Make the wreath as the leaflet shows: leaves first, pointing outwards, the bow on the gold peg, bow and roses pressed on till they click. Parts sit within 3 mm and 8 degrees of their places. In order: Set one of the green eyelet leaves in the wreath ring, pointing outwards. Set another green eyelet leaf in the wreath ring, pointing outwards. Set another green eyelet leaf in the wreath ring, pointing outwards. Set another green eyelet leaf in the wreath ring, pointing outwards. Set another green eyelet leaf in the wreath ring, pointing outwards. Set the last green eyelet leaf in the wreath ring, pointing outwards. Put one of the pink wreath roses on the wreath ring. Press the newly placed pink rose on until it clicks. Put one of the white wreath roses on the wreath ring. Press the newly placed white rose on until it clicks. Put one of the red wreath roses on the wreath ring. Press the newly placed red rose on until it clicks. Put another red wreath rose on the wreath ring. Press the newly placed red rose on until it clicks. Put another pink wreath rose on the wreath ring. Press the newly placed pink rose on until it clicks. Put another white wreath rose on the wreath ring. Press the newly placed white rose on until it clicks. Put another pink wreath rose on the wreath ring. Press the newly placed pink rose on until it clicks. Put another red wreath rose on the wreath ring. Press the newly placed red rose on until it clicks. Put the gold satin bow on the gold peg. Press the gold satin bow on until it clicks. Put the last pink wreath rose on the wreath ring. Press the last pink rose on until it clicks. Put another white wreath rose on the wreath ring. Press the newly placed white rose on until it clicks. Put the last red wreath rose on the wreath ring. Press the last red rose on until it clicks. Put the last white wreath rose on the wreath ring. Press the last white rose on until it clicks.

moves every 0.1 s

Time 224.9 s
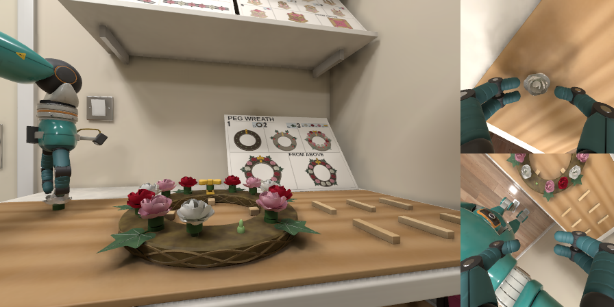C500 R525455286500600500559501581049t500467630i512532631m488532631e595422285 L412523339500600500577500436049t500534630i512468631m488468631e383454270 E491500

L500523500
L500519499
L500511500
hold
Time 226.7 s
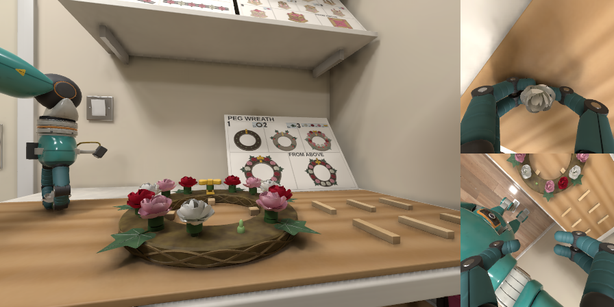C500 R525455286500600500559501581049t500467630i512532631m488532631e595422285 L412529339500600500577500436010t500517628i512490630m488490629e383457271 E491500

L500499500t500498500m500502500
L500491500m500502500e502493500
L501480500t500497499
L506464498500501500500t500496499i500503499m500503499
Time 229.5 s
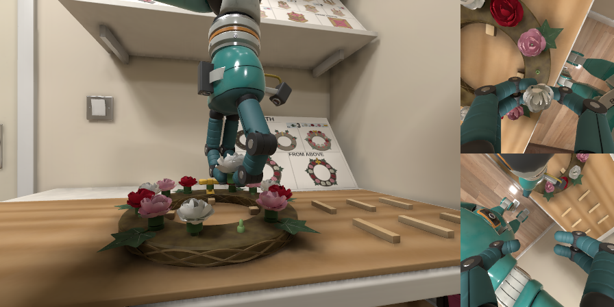C500 R525454286500600500559501581049t500467630i512532631m488532631e595422285 L499510302500600500539500408008t500517630i512492631m488491631e427439289 E491500

hold
Lm500501500
hold
hold
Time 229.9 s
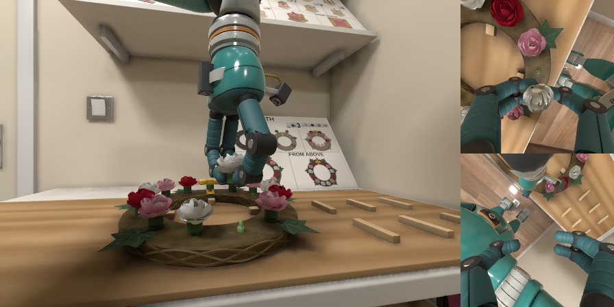C500 R525454286500600500559501581049t500467630i512532631m488532631e595422285 L499510302500600500539500408008t500517629i512492631m488491631e427439289 E491500

L502507501
L504514502
L504518503
L504517502
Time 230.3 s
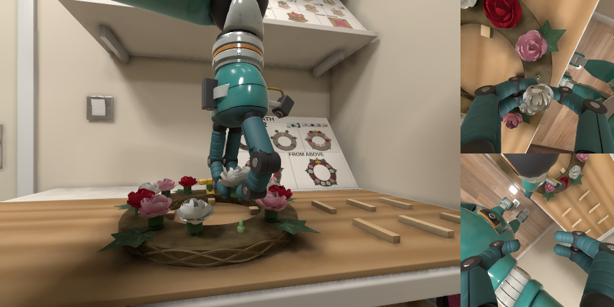C500 R525454286500600500559501581049t500467630i512532631m488532631e595422285 L501515302500600500540500408008t500517629i512492631m488491631e428442290 E491500

L503515501
L501512501
L500508500
L500506500
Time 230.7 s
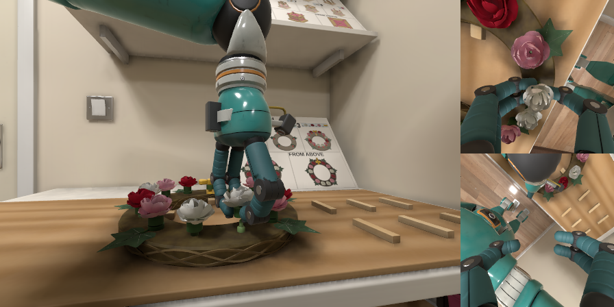C500 R525454286500600500559501581049t500467630i512532631m488532631e595422285 L501521303500600500540500408008t500517629i512492631m488491631e429445292 E491500

L500506500
L501505500
hold
L500501500
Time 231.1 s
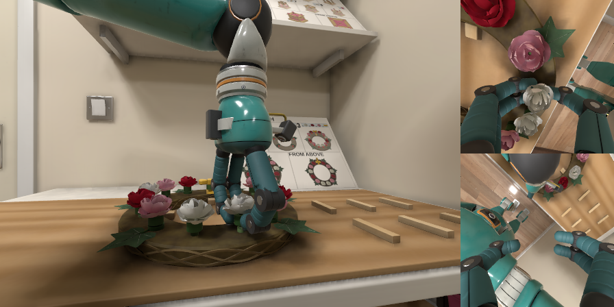C500 R525454286500600500559501581049t500467630i512532631m488532631e595422285 L502522303500600500539500408008t500517629i512492631m488491631e430446292 E491500

hold
hold
hold
Lt500499500
Lt500499500i500501500m500501500
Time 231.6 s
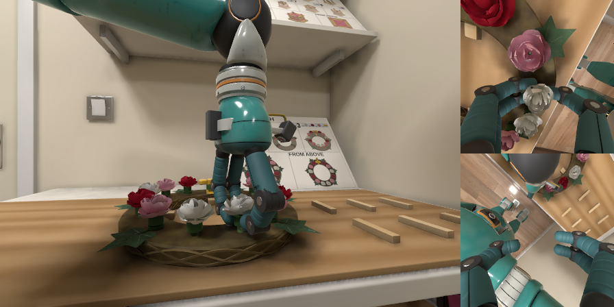C500 R525454286500600500559501581049t500467630i512532631m488532631e595422285 L501523303500600500539500408008t500517629i512492631m488491631e430446292 E491500

Lt500502500i500498500m500498500
Lt500503500i500497500m500497500
Lt500505500i500495500m500495500
Lt500508500i500489500m500489500
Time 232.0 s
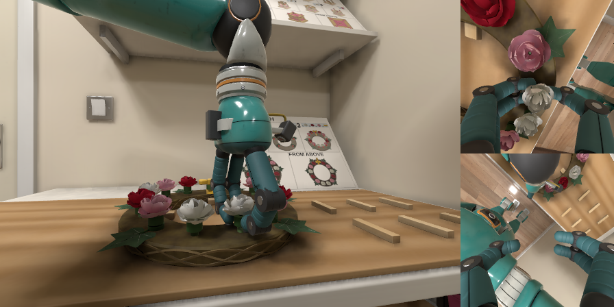C500 R525454286500600500559501581049t500467630i512532631m488532631e595422285 L501523303500600500540500408014t500520630i512489631m488489631e430446292 E491500

Lt500514500i500482500m500482500
Lt500514503i500481500m500481500
Lt500508502
Lm500493500
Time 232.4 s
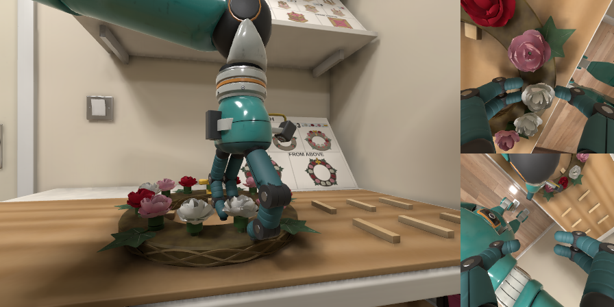C500 R525454286500600500559501581049t500467630i512532631m488532631e595422285 L501523303500600500540500408047t500534632i512470632m488470631e430446292 E491500

hold
Lt500499499
hold
hold
L500493500t500500499e501494498
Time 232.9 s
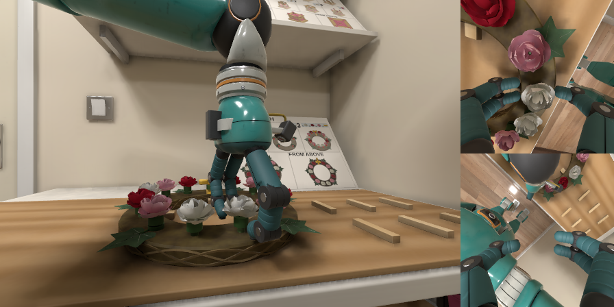C500 R525454286500600500559501581049t500467630i512532631m488532631e595422285 L501523303500600500539500408049t500533631i512468631m488468631e430446292 E491500

L500485500e498490496
L500477500e498488495
L499475502e497489495
L496481509e496492496
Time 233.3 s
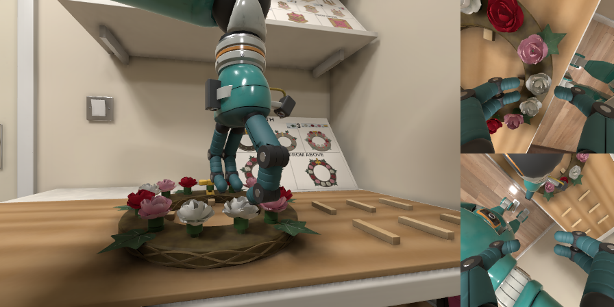C500 R525455286500600500559501581049t500467630i512532631m488532631e595422285 L501513304500600500539500408049t500533630i512468631m488468631e429441290 E491500

L493491515
L492496517
L494500515
L497504509
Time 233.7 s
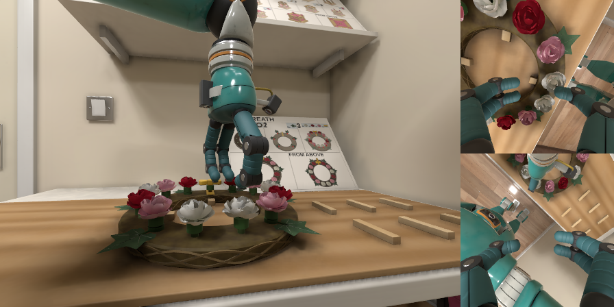C500 R525455286500600500559501581049t500467630i512532631m488532631e595422285 L498512310500600500540500408049t500533630i512468631m488468631e427442290 E491500

L499508503
L500510500
L500510499
L500510500
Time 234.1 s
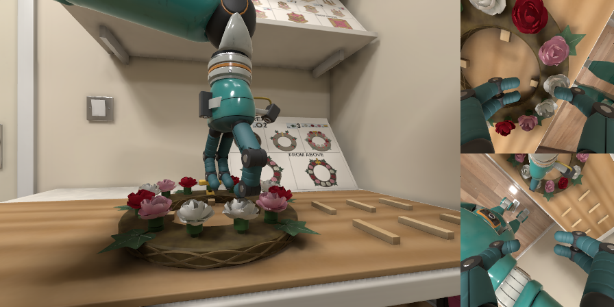C500 R525455286500600500559501581049t500467630i512532631m488532631e595422285 L498515310500600500539500408048t500532628i512468631m488468631e427444291 E491500

L500512500
L499511501t500502503
Lt500502505
Lt500503506
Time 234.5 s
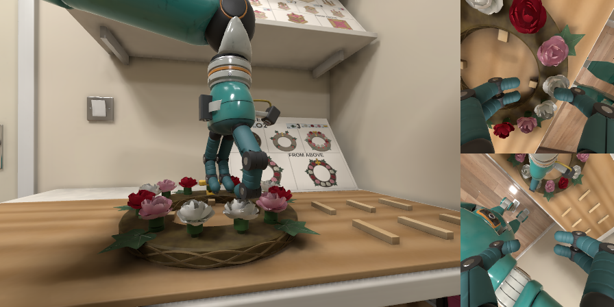C500 R525455286500600500559500581049t500467630i512532631m488532631e595422285 L499516310501600499539499408047t500532626i512468631m488468631e427445291 E491500

Lt500503507
L499508501t500505509i500497504m500497504
L499502501t500512516i500488515m500488515
L499493502t500525519i500481514m500481514
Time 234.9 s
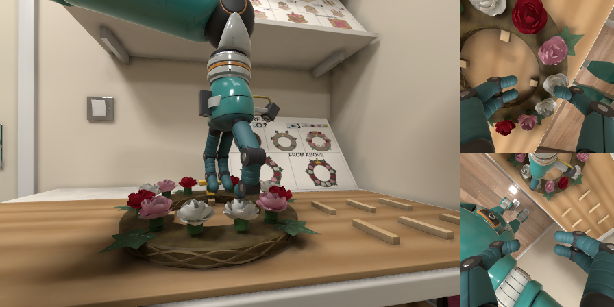C500 R525455286500600500559501581049t500467630i512532631m488532631e595422285 L498513311501600499539499408057t500533635i512459641m488459641e426444291 E491500

L498481504501494501500t500530515i500484509m500484509
L498472507501487501500t500530508i500490503m500490503e502481492
L496469514501478501500t500517501m500496501
L493471521501471501500t500498498
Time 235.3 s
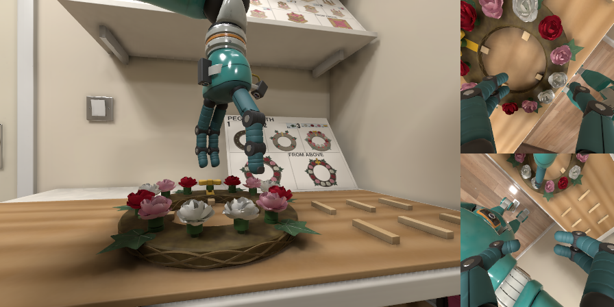C500 R525455286500600500559501581049t500467630i512532631m488532631e595422285 L497502316500600500561500421100t500563647i512446647m488446647e427438288 E491500

L492474524500467501500
L492474525500465500500t500494499
L492474524500465500500
L492475524500466500500e510488495
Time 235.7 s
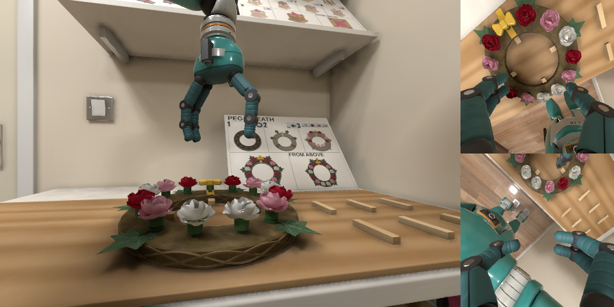C500 R525455286500600500559501581049t500467630i512532631m488532631e595422285 L493490326500600499592499462093t500555646i512445647m488446647e429434286 E491500

L493476523500468501500
L493478521500471501500
L495484515501478500500
L497490509501486500500
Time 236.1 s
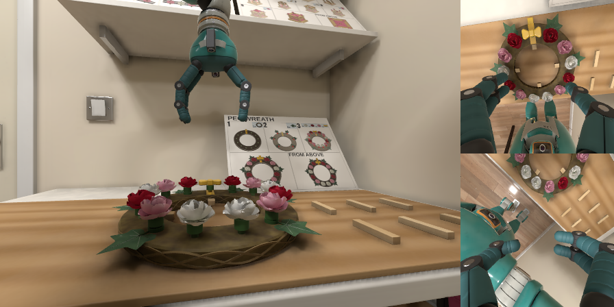C500 R525455286500600500559501581049t500467630i512532631m488532631e595422285 L491482334500600500600500500093t500555646i512445647m488446647e434430285 E491500

L498496504500494500500
L499499502
L500500501500500500500
hold
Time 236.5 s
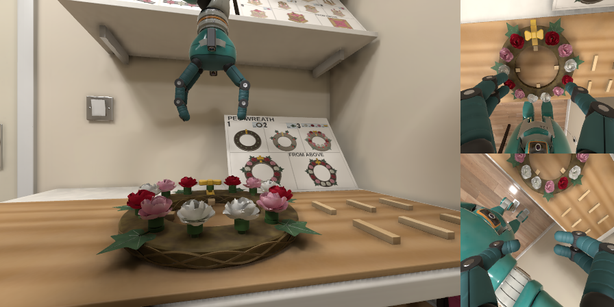C500 R525455286500600500559501581049t500467630i512532631m488532631e595422285 L490481335500600500600500503093t500555646i512445647m488446647e435430285 E491500

hold
hold
hold
hold
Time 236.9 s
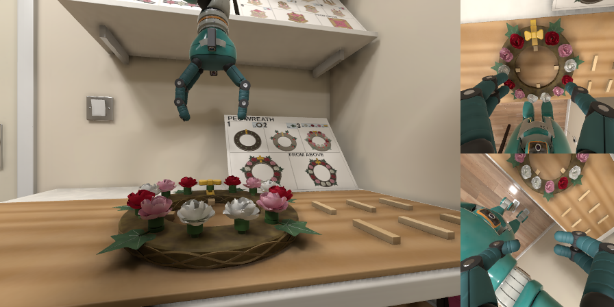C500 R525455286500600500559501581049t500467630i512532631m488532631e595422285 L490481335500600500600500503093t500555646i512445647m488446647e435430285 E491500

hold
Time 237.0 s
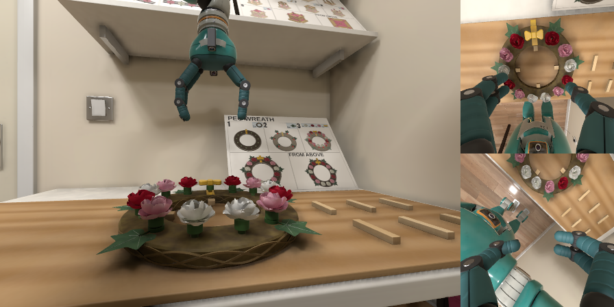C500 R525455286500600500559501581049t500467630i512532631m488532631e595422285 L490481335500600500600500503093t500555646i512445647m488446647e435430285 E491500

hold
hold
hold
hold
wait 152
done
